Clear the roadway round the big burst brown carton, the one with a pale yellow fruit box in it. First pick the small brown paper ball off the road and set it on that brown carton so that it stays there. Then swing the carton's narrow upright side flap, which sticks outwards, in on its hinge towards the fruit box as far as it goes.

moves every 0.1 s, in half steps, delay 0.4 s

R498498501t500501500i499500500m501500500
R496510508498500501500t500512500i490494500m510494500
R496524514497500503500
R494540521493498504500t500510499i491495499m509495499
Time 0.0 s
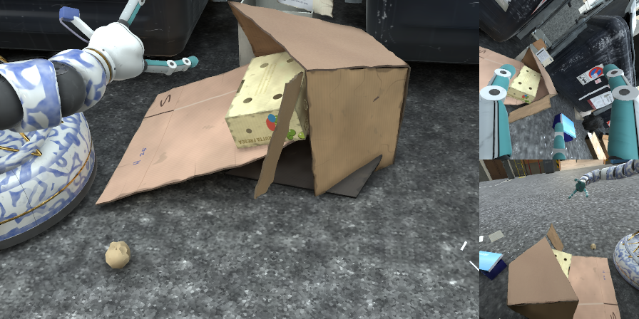C538 R461604473542507591584459464142t500418647i571541647m429541647e372591436

R493548525492498507500t500507499i491495499m509495499
R489564531488498508500t500506500i490495500m510495500
R486582540487498511500t500505500i490494500m510494500
R479602547483498512500t500506500i495497500m505497500
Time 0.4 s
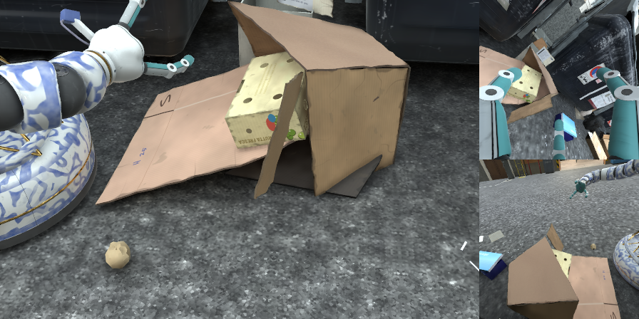C538 R461608475542509591585460465123t500430647i560535647m440535647e371592437

R475614552479496513500t500507500i496497500m504497500
R469622554476496512500t500508500i496498500m504498500e486518528
R465624555475496512500t500500501i494497500m506497500
R462624552472496511500t500512500i478488497m522488497
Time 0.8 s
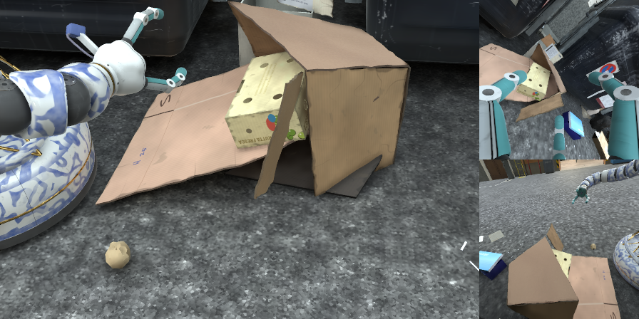C538 R459621481540517590587462469102t500438646i550529647m450529647e370595440

R459624549472494511500t500502500i500499500m500499500
R455624548470494510500t500503499i505502500m495502500
R452624545470494510500t500498500
R450622541467494509500e479516526
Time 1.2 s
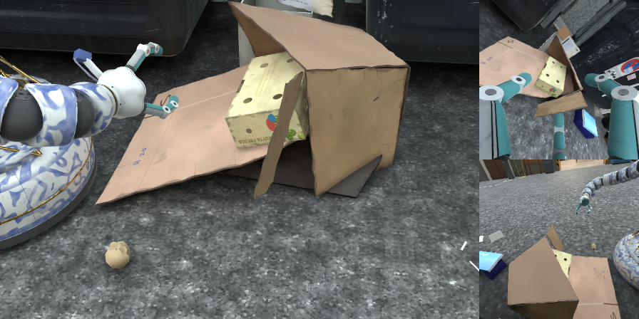C538 R454639488536529588590464475091t500443647i545526647m455526647e369597444

R448624536466494507500e478514524
R441624534464492505500e476514523
R440624530461492502500e474516525
R441620525456492501500
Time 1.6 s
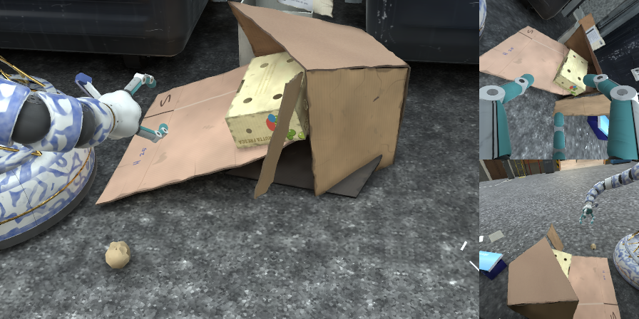C538 R446663497531547583593466485089t500447647i545526646m455526646e365602451

R437622520454490500500
R439616513453490498500
R441608506453488496500
R441600498450488495500
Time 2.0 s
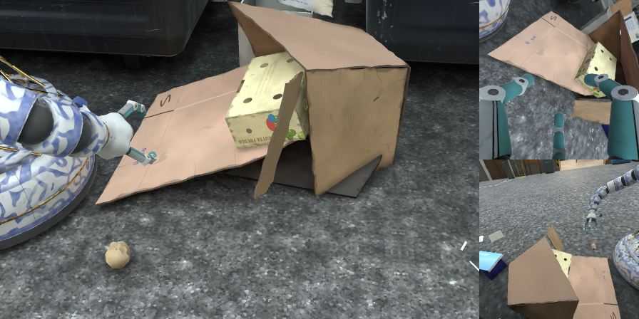C538 R436684502526564572594466496089t500447647i546526646m454526646e361605455

R447588492449488493500
R451576484451488493500
R455566479453488492500
R463556476455486489500
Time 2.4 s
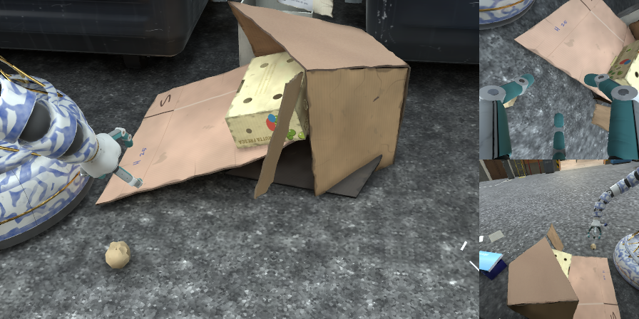C538 R426704503523581555593466512089t500447647i546526646m454526646e357607458

R464548472455486489500
R469540468455484489500
R474536464453484490500
R479532462453482490500
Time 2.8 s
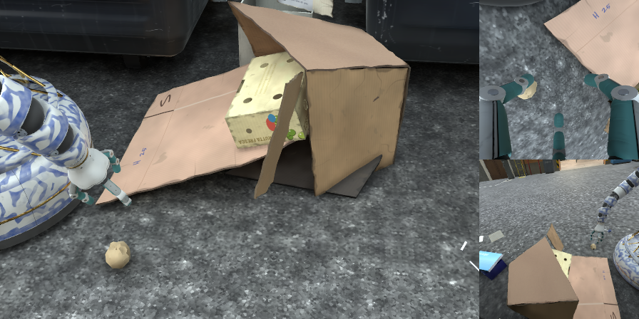C538 R418717499523592533590467528089t500447647i546526646m454526646e354609461

R484530463453482490500
R490530468457482491500
R497534472462482491500
R503540478468482493500
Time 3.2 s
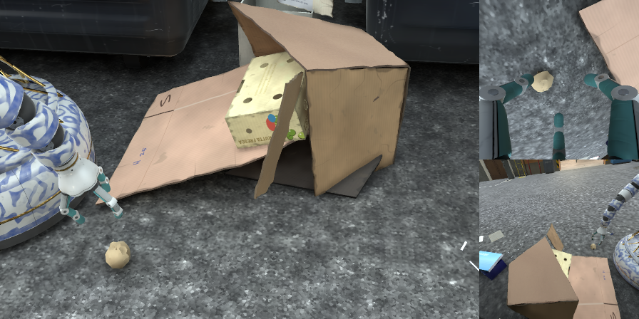C538 R413723493527596511585471544089t500447647i546526646m454526646e346614469

R510548486475484495500
R513546494482488497500
R515536500
R511524501
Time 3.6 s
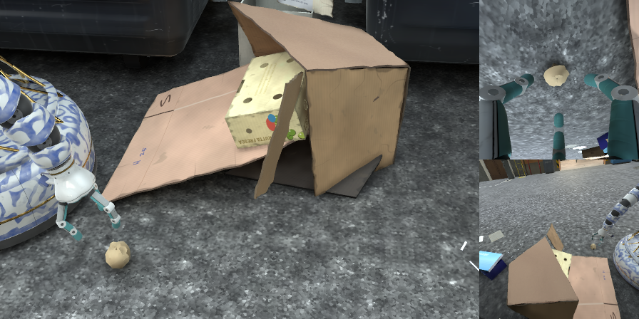C538 R413729488532595493578478558089t500447647i546526646m454526646e342619479

hold
hold
hold
hold
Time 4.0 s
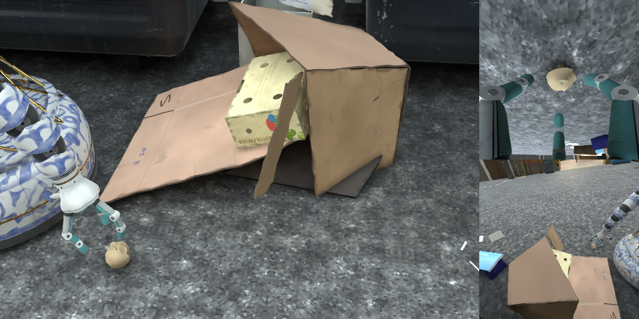C538 R415736487534593487575482564089t500447647i546526646m454526646e345624485

R502510499t500501499i499500500m501500500
R506522498500498500500
R514540498t500501500
R518554496498496501500
R522556497
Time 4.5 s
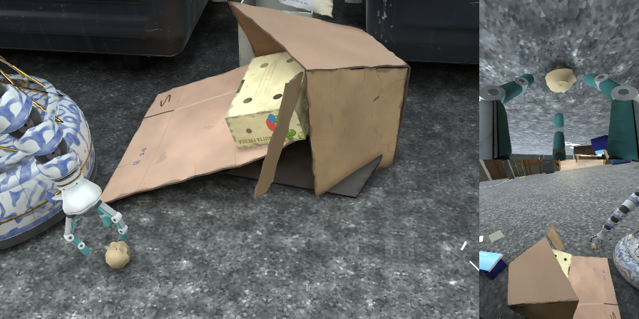C538 R415737487533593487575482564089t500447647i546526646m454526646e345624486

R520554496t500506500i495497500m505497500
R515540495t500512500i489494500m511494500
R511530496t500512500i489494500m511494500
Rt500503500i497498500m503498500
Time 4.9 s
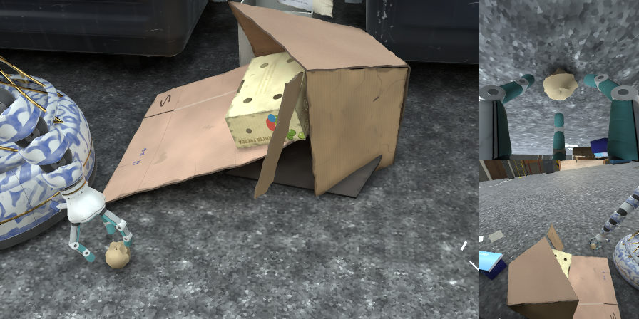C538 R418745486534593487574482565088t500448647i545526646m455526646e352628489

R499508498t500504499i495497499m505497499
Rt500504500i496498500m504498500
Rt500503500i497498500m503498500
Rt500505499i494496499m506496499
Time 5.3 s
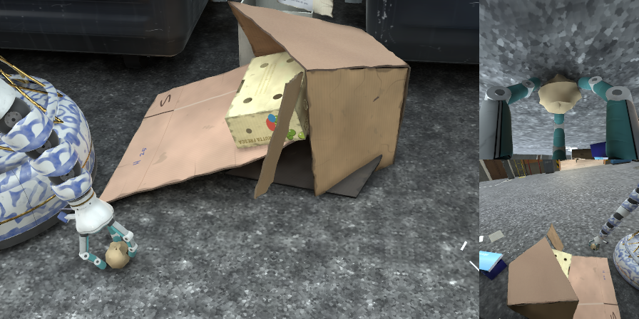C538 R420751486534593487574482565066t500460647i535521646m464521646e359630492

Rt500509498i490494497m511494497
R501494502t500508498
R501484502t500509498i489494497m511494497
R501466504i490494498
R501446508499498498500t500507499i495497500m506495499
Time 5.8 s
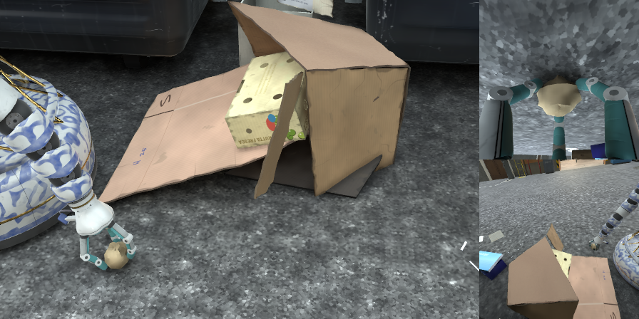C538 R420751486533593487574483565058t500463646i532518646m468519646e359630492

R501426516499488496500t500504500i499500501m502496500
R507410534496476495500t500502500i501501501m500497501
R510406549494466494500t500501500m499498500
R507412561491458492500t500499500i503501500m499498500
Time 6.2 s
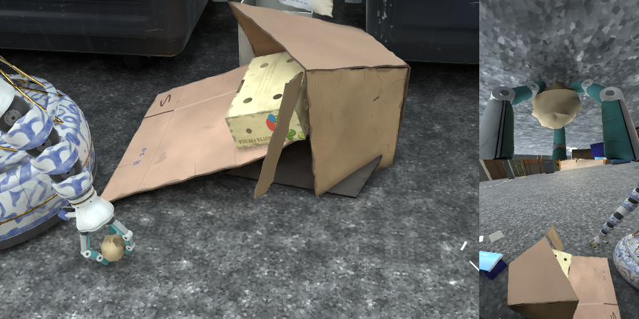C538 R420746486533593487574483566046t500468645i526515645m474516645e355628490

R509422568491454490500t500501500i500500501m501500500
R509434573493452490500t500498501i502501501m499502501
R514444575492452488500t500500501i500500501m501501500
R514454575492452488500t500497500i502501500m498502500
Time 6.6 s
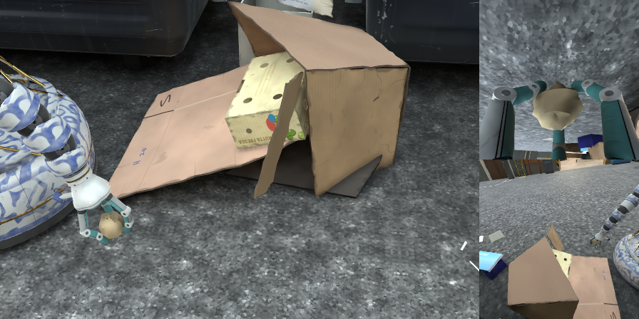C538 R421732493538592490562483577047t500469646i527516646m472515646e347623484

R511462574491454490500i502501500
R514466577493454490500
R515470579493454490500t500499500
R515476579491452490500
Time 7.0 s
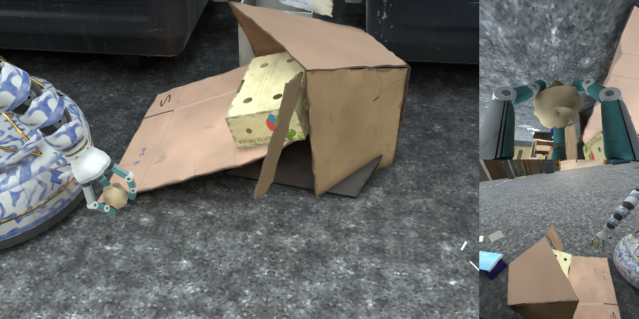C538 R423722505545589497538484591049t500467647i528516647m472516646e344619482

R518482582491452490500
R519486586491452490500t500499500
R521492592491452490500
R523498598493454490500i501500500m499500500
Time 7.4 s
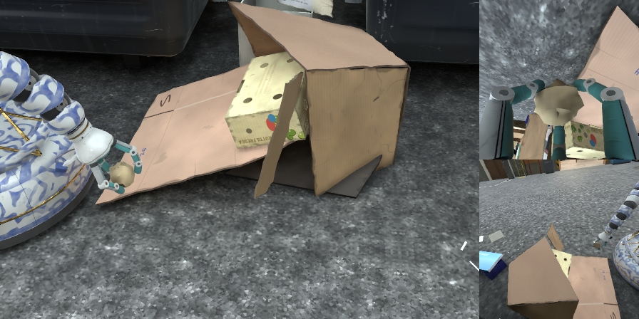C538 R425717516549587504515487598053t500465646i530517647m470517646e346619481

R526510599493456492500
R528524594494462494500
R530536579494470496500
R528544560
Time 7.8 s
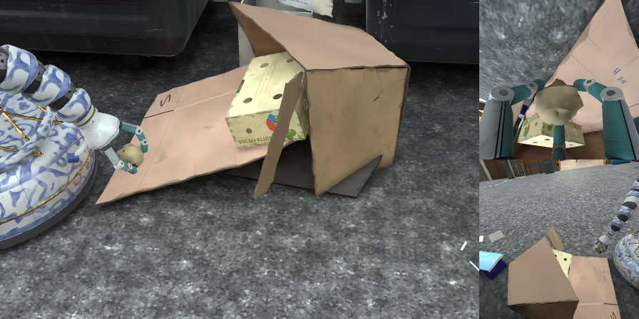C538 R429715533552584514484494598054t500464646i530517647m470518646e354619484

R522544537
R515536520
R509524508
R506512504
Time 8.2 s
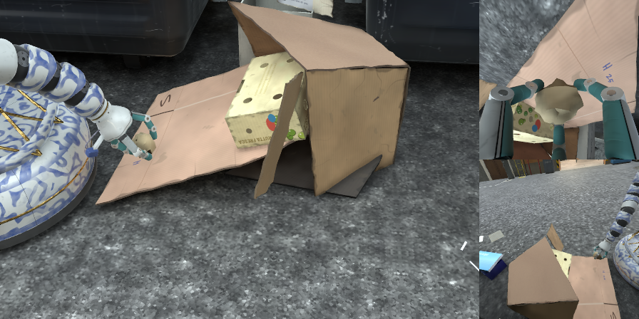C538 R434720547552583521465498594055t500464646i531517647m469518646e362623492

hold
hold
hold
hold
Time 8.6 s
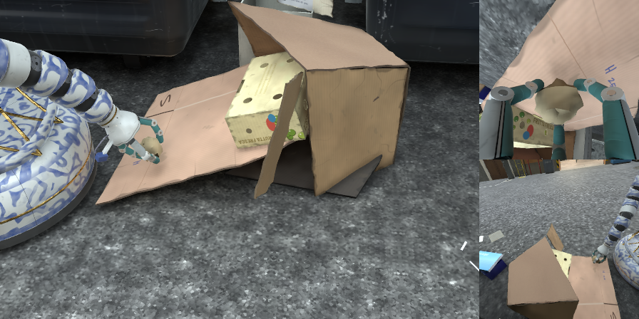C538 R436725550551583522465498594055t500464646i531517647m469518646e365625497

R502502499496500501500
R503506501495500504500
R507510502490502507500
R507514502487504511500
R509516501483504514500
R507518502482504516500
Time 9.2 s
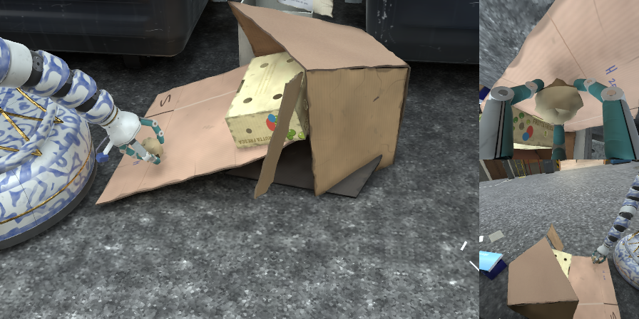C538 R437726550551584521465498594055t500464646i531517647m469518646e366625497

R508518504484504516500
R507520502485504513500
R509520503
R509520501
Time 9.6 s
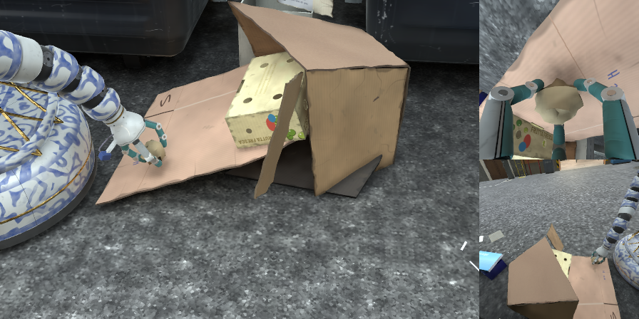C538 R438728550545588513466503594055t500464646i531517647m469518646e372625502

R506518500
R504516499
hold
hold
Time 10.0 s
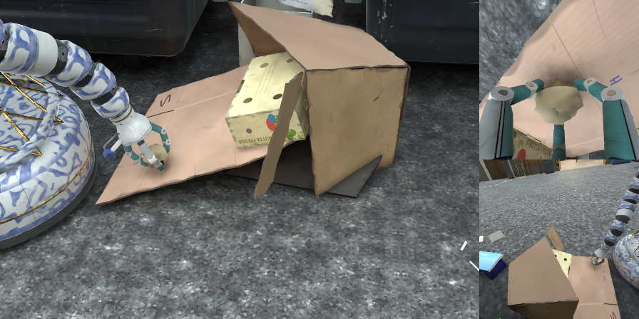C538 R439732550540591507468507594055t500464646i531517647m469518646e376625507

R501500502
hold
Rt500497500i503502500m497502500
Rt500491501i509505501m492505501
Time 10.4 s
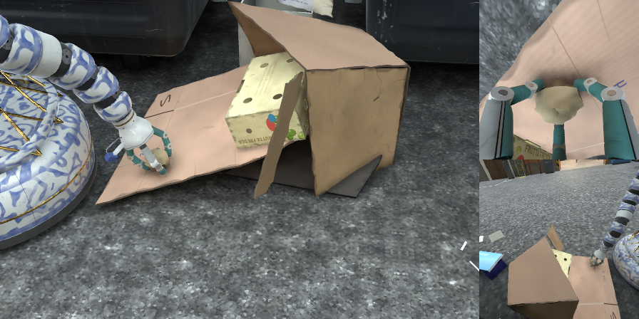C538 R439734550540591507468507594055t500464646i531517647m469518646e377626509

Rt500487500i512507500m488507500
Rt500489500i511507500m490506500
Ri510506500
Ri508505500
Ri507504500
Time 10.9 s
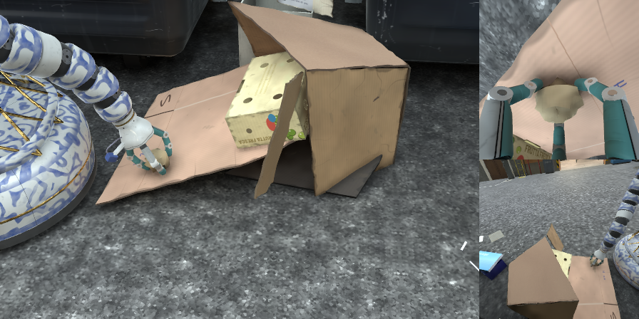C538 R439734550540591507468507594065t500459647i534519647m465520647e377626509

hold
hold
hold
Ri501500500
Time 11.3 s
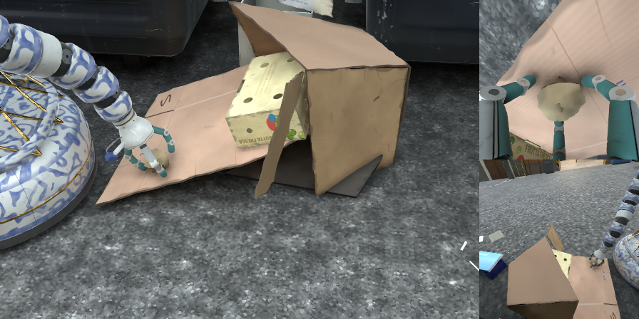C538 R439734550540591507468507594084t500450646i543525646m457525646e377626509

hold
Ri500499500
hold
Ri499498500
